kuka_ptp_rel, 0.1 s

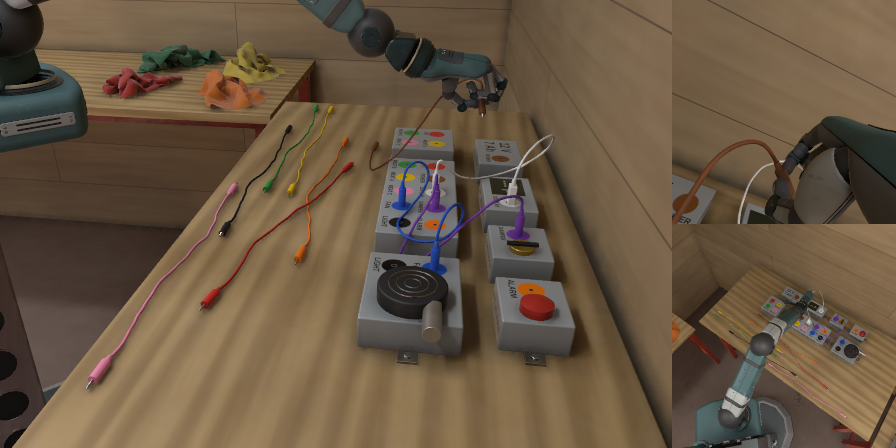R joints 39 53 76 -12 21, 692 -477 172, 50 -12 -86, 50 -77 40, 1, tips 18 36 106, 18 58 107, 6 45 63. Torso joints 681. Base. Camera -119 -1151 481, 53 71 -46, 81 -59 0

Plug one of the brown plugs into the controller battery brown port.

PTP_REL {A1 -0.48, A2 1.93, A3 -3.18, A4 0.77, A5 6.50}
GRIP(0.0)
